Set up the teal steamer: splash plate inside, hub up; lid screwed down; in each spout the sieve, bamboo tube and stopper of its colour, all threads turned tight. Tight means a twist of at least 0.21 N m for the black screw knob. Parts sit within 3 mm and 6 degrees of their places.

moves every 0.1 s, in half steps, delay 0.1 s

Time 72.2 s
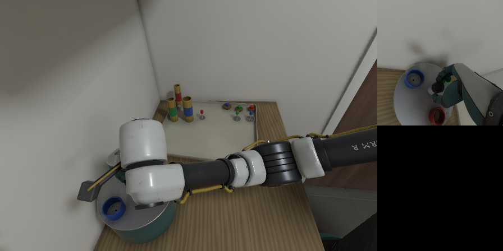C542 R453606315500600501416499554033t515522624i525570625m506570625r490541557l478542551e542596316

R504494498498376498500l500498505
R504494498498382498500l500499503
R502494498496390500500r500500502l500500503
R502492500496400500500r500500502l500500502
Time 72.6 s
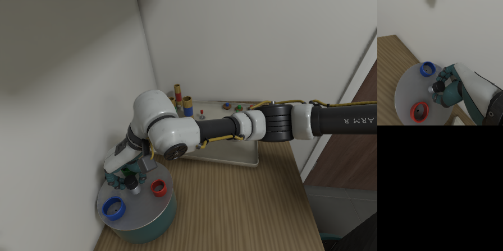C542 R453607315501600502403501478033t515523624i524571625m506571626r490540562l478540556e548587342

R502494502498406500500r500500502
R500494502498406500500r500500502
R502496500498414500500t500504500i500496500m500494499r500500502l501499502
R504494498498430502500
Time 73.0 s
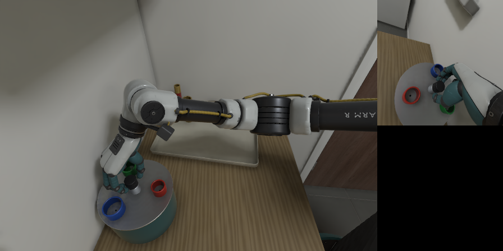C542 R453606315501600501434501425033t515523624i524571625m506571626r490540565l478540558e545581341

R506494497500460502500t500504500i500496500m500495500
R506494499500498502500t500499500i500496500m500501500
R506496501500538500500t500503500i500499500m500499500
R506496501500568500500t501512497i499497499m500495498r500501498l500501498
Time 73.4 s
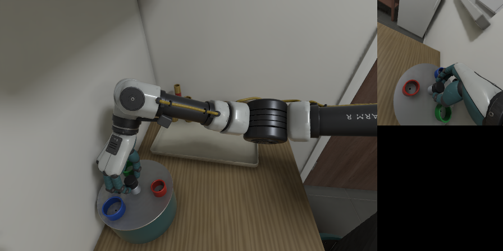C542 R453606315500600500449500414028t515524624i524567625m506567625r490540566l479539560e539578333

R504496502500586500500t502518495i499493498m500491497r500500497l501500497
R504496498500592500500t502518495i499491497m499489496r500500497l501500497
R504496498500598502500i499490497r500500497l501500497
R504496498500604502500r500500497
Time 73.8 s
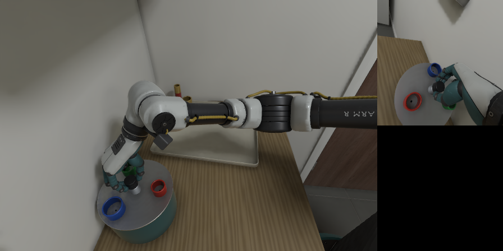C542 R453606315501600500412501452024t515528624i524567625m506567625r490540563l479539557e547582344

R504494500500612502500i498492498m500490496r500500497l500500498
R502494500500618500500r500500497l500500498
R502496500500622500500
R502496500500626500500i499491498r500501497l500501498
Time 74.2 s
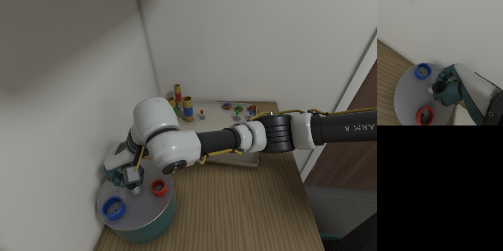C542 R453606315500600500403500522024t516527624i524567625m506566625r490540559l479539554e547592336

R504494500502626500500
R504494500502622500500
R504494500502614500500m500492497r500501499l500501499
R506494499502594500500t500516495i498493498m500493497
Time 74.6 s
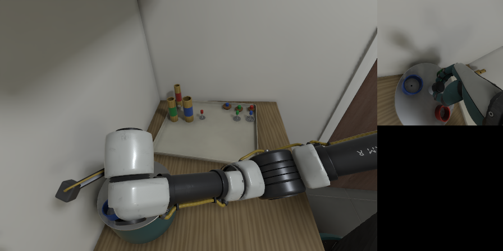C542 R453606315500600499448500585024t516527624i524566625m506566625r490541557l479540552e540594307

R506494499502570500500t501517495m500492497
R506494499502532500500t500508498i499496499m500496499
R506494501500494500500t500499500i501499500m500499500
R506494501500454500500t500497500i501502500m500502500r500499500
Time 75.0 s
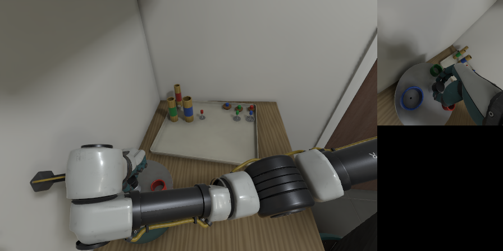C542 R453606315500600500484500599025t516527624i524567625m506567625r490541557l478541552e534584295

R504494502500422500500t499497500i500502500m500503500
R502496500500398500500t499498500
R502496500500384500500
R502496500500376500500i500501500r500500503l500498502
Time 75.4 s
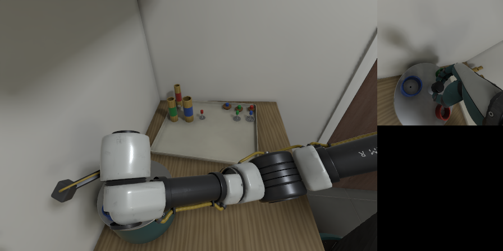C542 R453606315500600500438500578031t516524624i524569625m506570625r491540557l478541552e539593305

R502496500500374500500m500501500r500499504l501498503
R504496498498376500500r500500506l500499505
R504494498498380500500
R504494498498384500500r499501503l500500502
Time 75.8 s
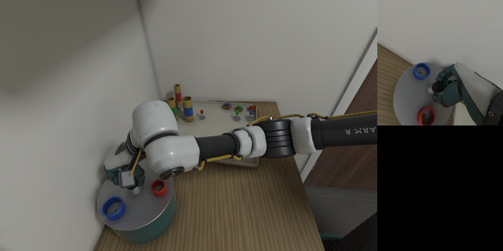C542 R453607315500600501400500510032t516523624i524570625m506570625r491540562l478539556e547593333

R502494498498392500500r500500502l500500502
R502494500496402500500t499500500r500500502
R500492502496406500500r500500502l500500502
R502494502498408500500l501500501
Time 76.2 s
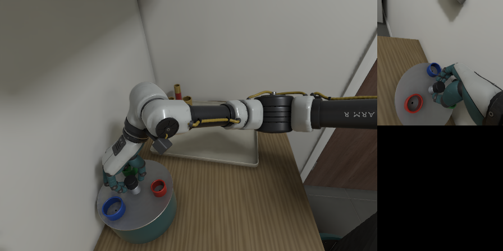C542 R453606315500600501417501444032t515523624i524570625m506571625r490540565l478539558e548582345

R502496498500418500500l501500501
R504496496500436500500
R506496497500460500500
hold
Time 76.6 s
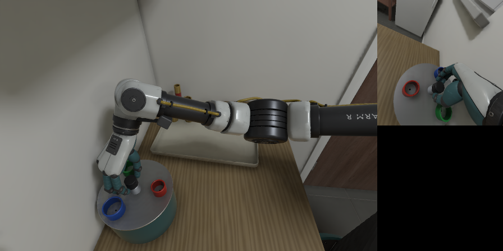C542 R453606315500600500453500412032t515523624i524570625m506571625r490540566l479539559e539579333

hold
hold
hold
Rt500504500i499495500m500495500
R504494500500504502500
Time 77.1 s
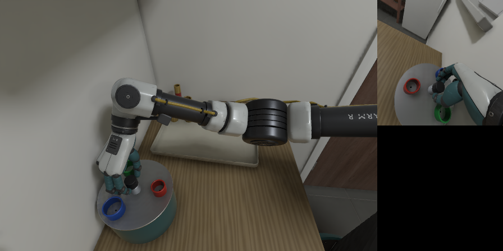C542 R453606315500600500457500410032t515523624i524570625m506571625r490540566l479539559e538577330

R504494500500518502500t500504500i500495500m500495500
R504496502500536500500t500501500i500499500m500499500
R504496502500560500500t501509498i499496499m500496498r500500499l500500499
R504496502500578500500t502516496i499492498m500493497r500500497l500500497
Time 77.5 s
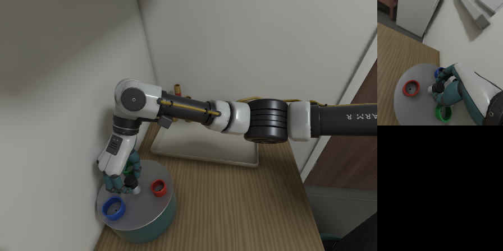C542 R453606315500600500447500415027t515524625i524567626m506567626r490540566l479539559e540579334

R506496499500590502500t502520494i499490497m500490496
R504496498500594502500r500500497l501500497
R504496498500600500500t502519495i498488497m499489496r500500497
R504496500500610500500r500500497l501501498
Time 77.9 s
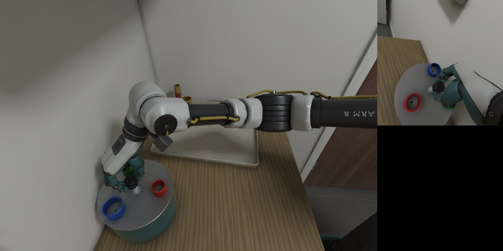C542 R453606315500600501411500454024t515527624i524566626m506567625r490540563l479539556e549582345

R504496500500618500500r500500497l500500498
R502496502500622502500r500500497l500500498
R502496502500624500500
R504496502500626500500r500501498l500501498
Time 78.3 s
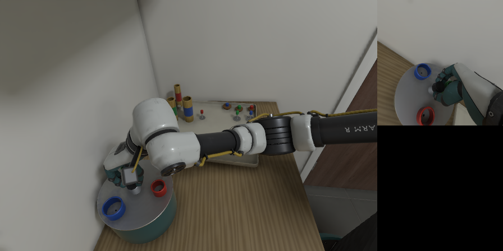C542 R453606315500600500403500525024t515527624i524566626m506566625r490540559l479540554e546594331

R506494499502624500500
R506494499504614500500
R506494499504602500500t501520494r499501499l500501499
R506494499502578500500
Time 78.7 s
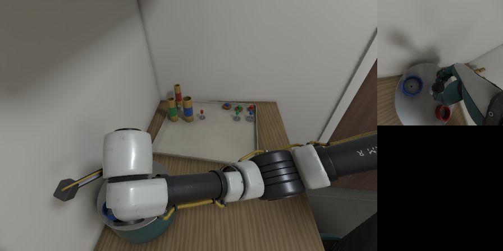C542 R453606315500600499450501587024t516527624i524566626m506566625r491541557l479541552e538593304

R506494499502550500500t500513497i499493498m500493498
R506494501500510500500t500503499i500498499m500498499r501500500l500499500
R506494501500470500500t500498500i500501500m500501500r501499501
R504496502500432500500t500496500i500503500m500503499
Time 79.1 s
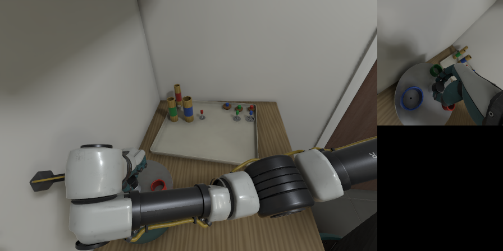C542 R453606315500600500484500599025t516527624i525567626m506567626r490541557l478541551e534584295

R504496502500406500500t499496500i499503500m500503500
R502496502500388500500m500503500
R502496504500378500500i500502500m500501500r500500502l501500501
R500496502500374500500t499500500r499500504l501499505
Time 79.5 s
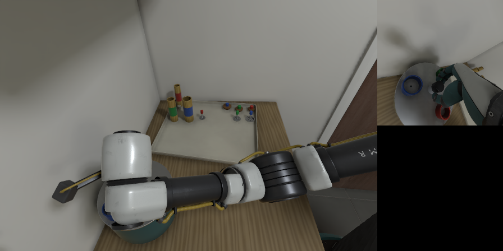C542 R453606315500600500437500577033t516523624i524571626m506570626r491540557l478540551e540595309

R502494500500374500500i500500499r500499504
R504494498498376500500r499500505
R504494498498378500500m501500500r500500504l500500502
R504494498498388500500r500501503l500500502
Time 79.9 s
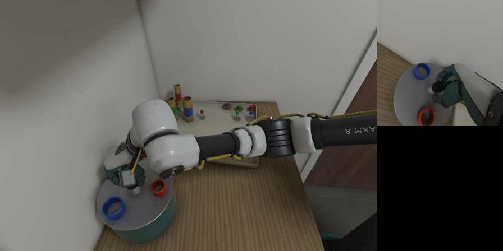C542 R453606315501600501400500508033t515522624i524571625m506571625r490540562l479539556e547591336

R502494500498398500500r500500502
R500492500496404500500l500500502
R500494502498406500500
R502494500498412500500t500505500i500496500m500495500
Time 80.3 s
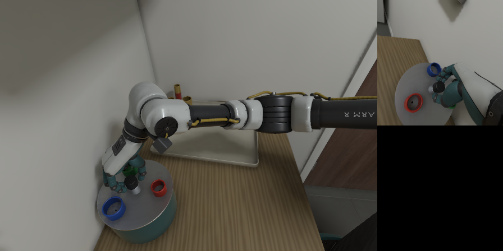C542 R453606315501600501418501443034t515522624i524571625m507571625r490540566l479539558e547582344

R504496498498428502500
R506494497498456502500t500505500i500496500m500495500
R506496499500496502500t500499500i500496500m500501500
R506496501502534500500i500496501
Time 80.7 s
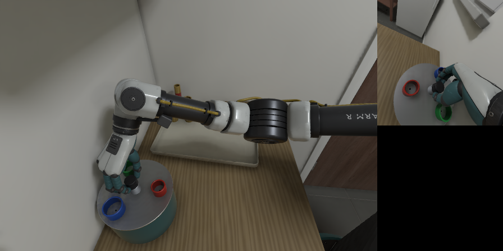C542 R453606315500600500453500412027t515525625i524567625m507567626r490540566l479539559e539578332

R506496501502566500500t500503499i499500500m500498499
R504496502500584500500t501511498i499497499m500493498r500500499l500500499
R504496500500592502500t501518496i499493498m499490497r500500497l500500497
R504496500500596502500t502520494i499490497m499488496l501500497
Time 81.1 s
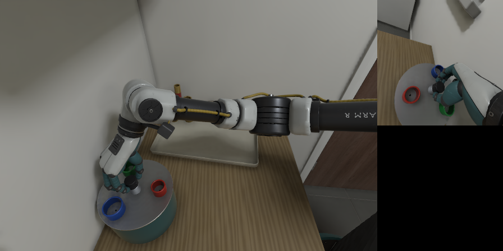C542 R453606315500600501426501432026t515526624i524567626m507568626r490540566l478539559e545581342

R504496498500602502500r500500497
R502496500498610500500i498489497m500487496r500500497l501501498
R502496500498618500500t501518495l500501498
R502494502500622500500i498490497r500500497l500500498
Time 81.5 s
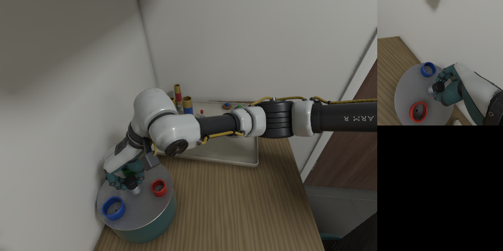C542 R453606315500600500400500491023t516528624i524566625m506567626r490540562l479540556e549588342

R502496502502626500500t500519494l500500498
R504496500502628500500t500520494m499489496r500501497l500501498
R506494499502622500500t500518495i499492498m500491496l500501498
R506494499502614500500t500520494i498491498m500490496
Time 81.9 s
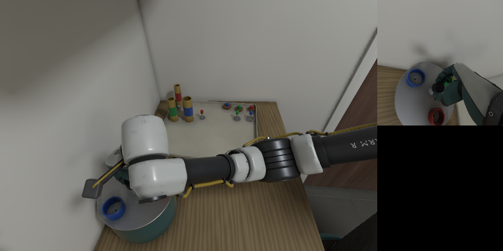C542 R453606315500600499424501565024t516527624i524565625m506566626r490540559l479540553e542596315

R506494501504596500500i498491497m500489496r500501499l500501499
R506494501504574500500
R506494501502538500500t500510498i499495499m500494498
R506494501500498500500t500499500i500499500m500499500r500499500l500499500
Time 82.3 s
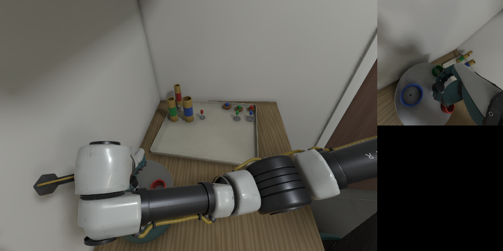C542 R453606315500600500479500598024t516528624i524566625m506567626r490541557l478542551e535586296

R506494501500456500500t500497500i500502500m500502500
R504496504500424500500t499496500i500503500m500503500
R502496504500400500500t499496500m500503500
R500496504500384500500t500498500i500501500m500502500
